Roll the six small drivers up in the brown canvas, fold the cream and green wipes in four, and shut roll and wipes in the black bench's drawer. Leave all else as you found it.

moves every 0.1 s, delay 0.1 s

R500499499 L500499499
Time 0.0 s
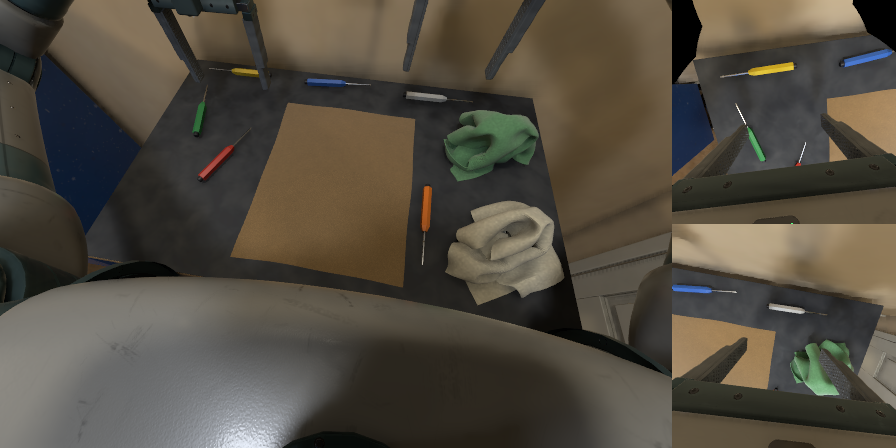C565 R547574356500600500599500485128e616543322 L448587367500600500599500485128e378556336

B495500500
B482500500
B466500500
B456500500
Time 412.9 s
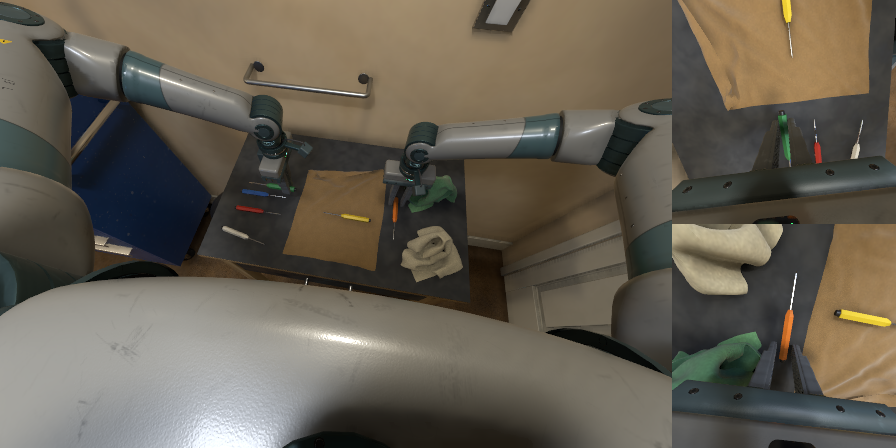C565 R548679349500600500401500515026e618575318 L462666354500600500482500402014e388559342

hold
R500500499
R500500499500500500474
hold
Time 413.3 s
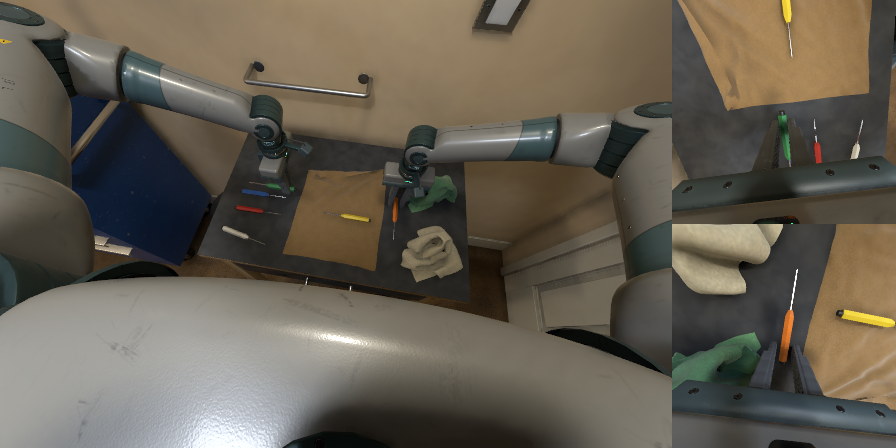C565 R548680350500600500401500515026e618576317 L462666354500600500482500402014e388559342

R500499499
hold
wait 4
R499487500
R497476499
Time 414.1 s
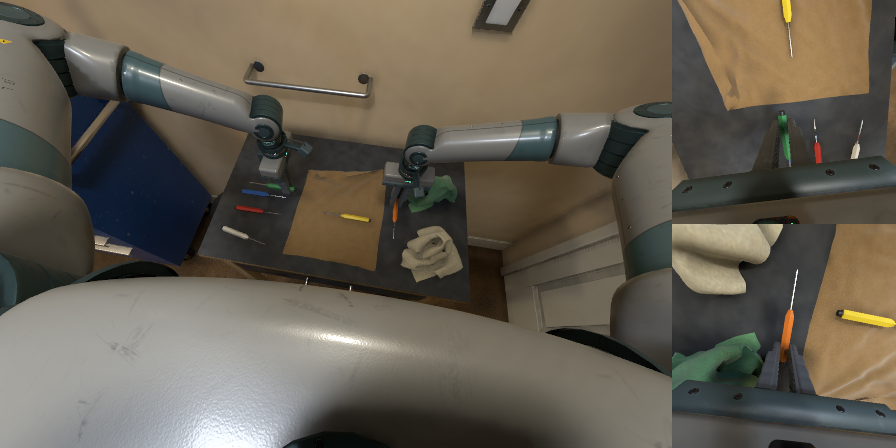C565 R548680350500600500401500515014e618576317 L462666354500600500482500402014e388559342

R494468498500505500500e500481505
R491469494500511500500
R488478491500517500500
R487489489500520500500
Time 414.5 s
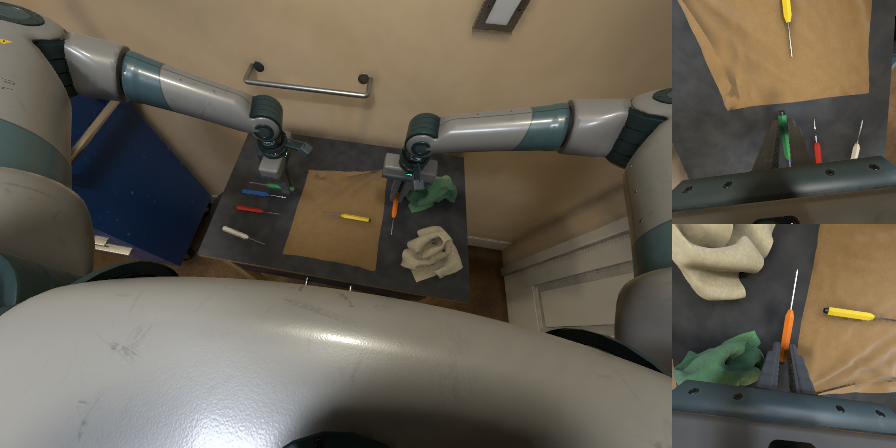C565 R545670348500600501403500525014e618570319 L462666354500600500482500402014e388559342

R487496488500522500500
R486499488500522500500
R486500488500523500500
R487500488500523500500
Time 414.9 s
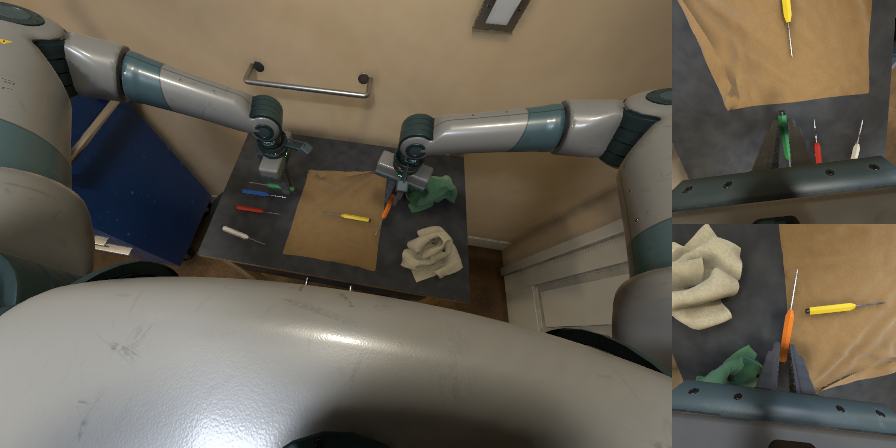C565 R541669345500600500411500546014e617572319 L462666354500600500482500402014e388559342

R487500488500523501500
R487499487500522501500
R487499487500523500500
R486499488500523500500
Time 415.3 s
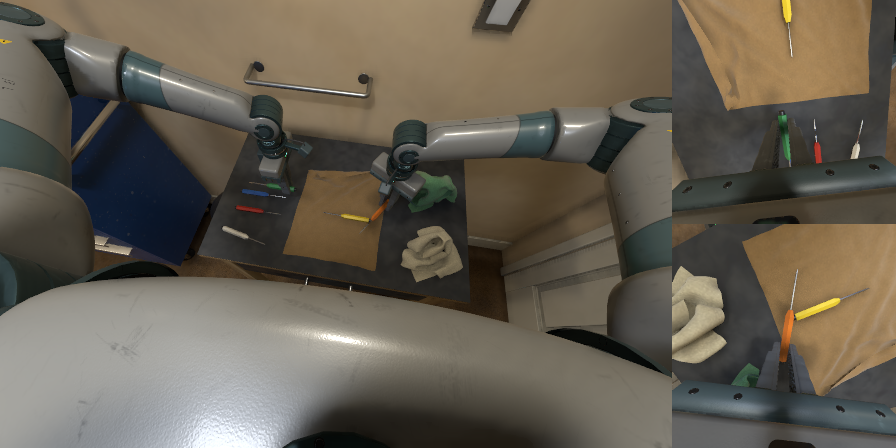C565 R537669341500600500427500568014e615576319 L463666354500600500482500402014e388559342

R486500488500523500500
R487500488500523500500
R487500488500523500500e492509502
R487500488500522500500
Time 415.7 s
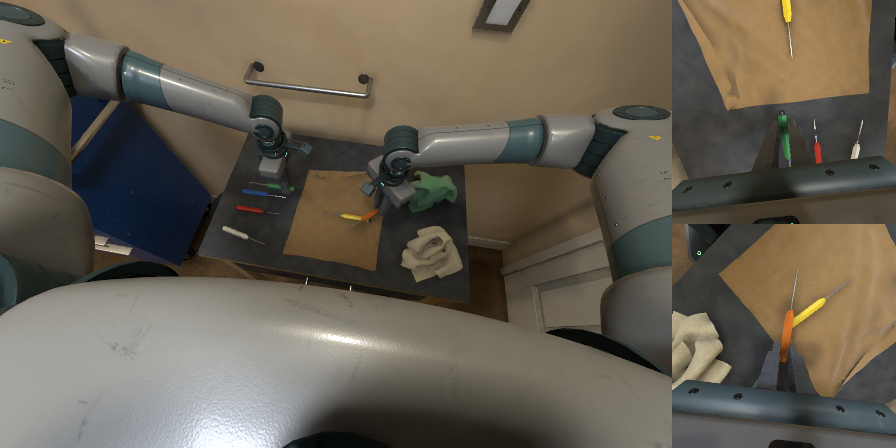C565 R532669338500600500448500586014e612580320 L463666354500600500482500402014e388559342

R486500488500522500500
R486499487500523500500
R487499487500523500500
R487500487500523500500
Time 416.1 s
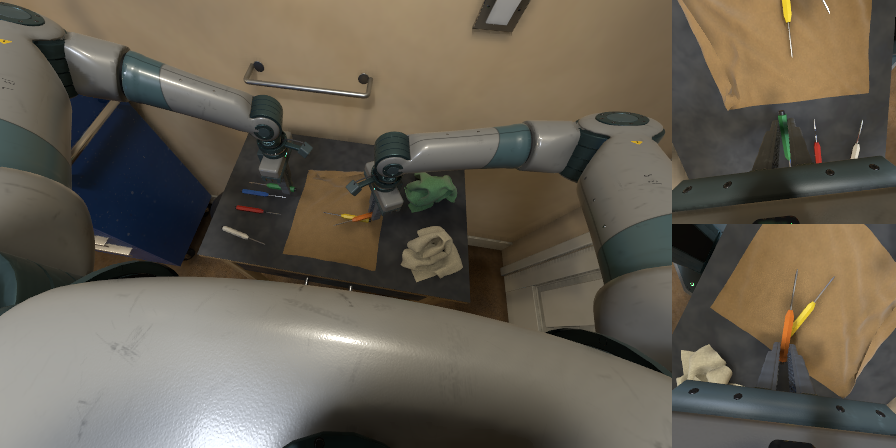C565 R527670334500600500473500596014e609583320 L463666354500600500482500402014e388559342

R487500488500523500500
R487500488500523501500
R487500488500522501500
R487501489500521500500
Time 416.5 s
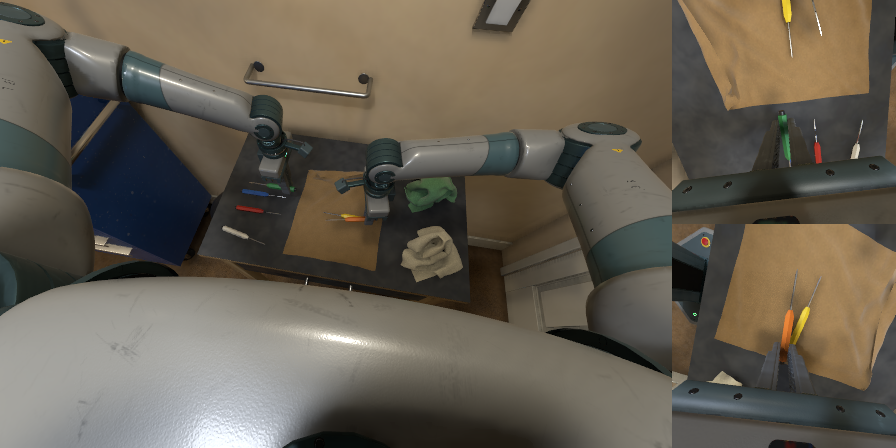C565 R523670330500600500500500600014e606588320 L463666354500600500482500402014e388559342

R490508491500516500500
R494516493500511500500
R498521496
R500522498
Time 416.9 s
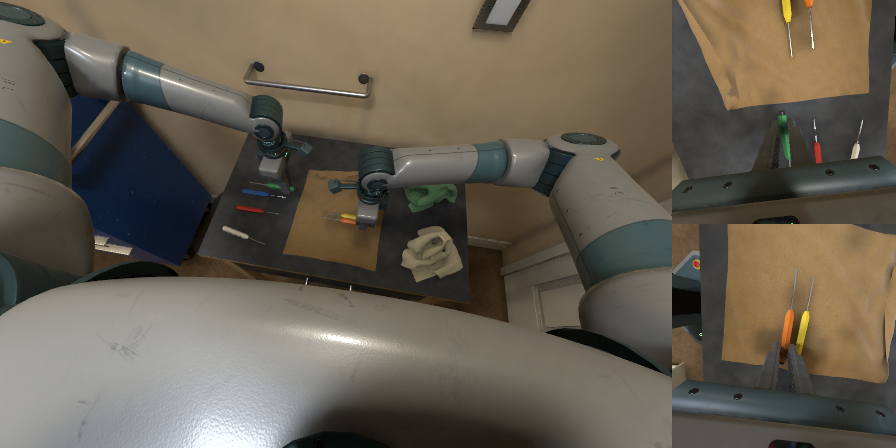C565 R519674327500600500518500598014e603594319 L463666355500600500482500402014e389559342

R500518499
R500513499
R500507499
hold
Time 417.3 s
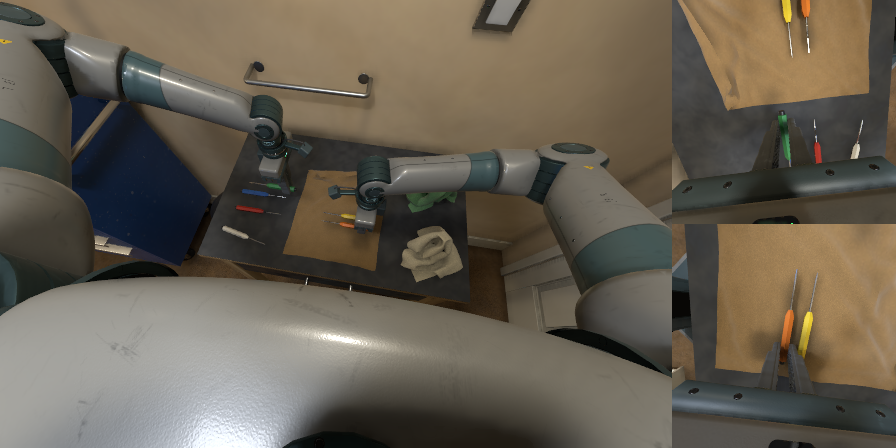C565 R519679327500600500519500598014e602597318 L463666355500600500482500402014e388559342

hold
hold
R501499499500500500515
R501499499500500500508
hold
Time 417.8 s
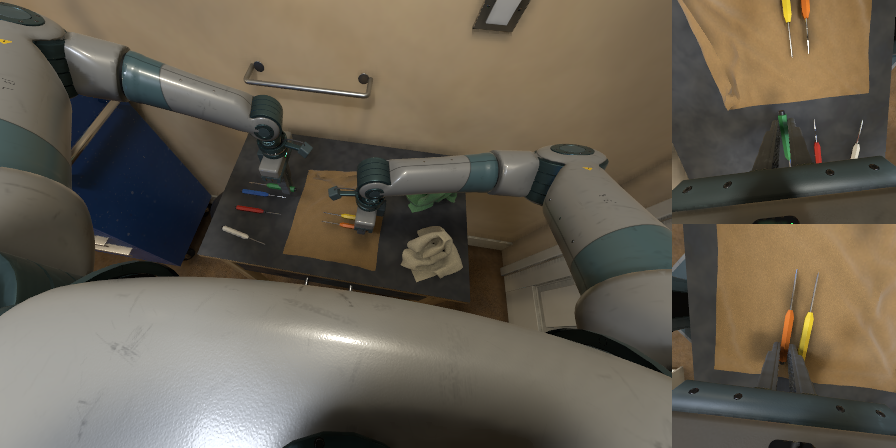C565 R519680327500600500519500598030e602598317 L463666355500600500482500402014e388559342

hold
hold
hold
hold
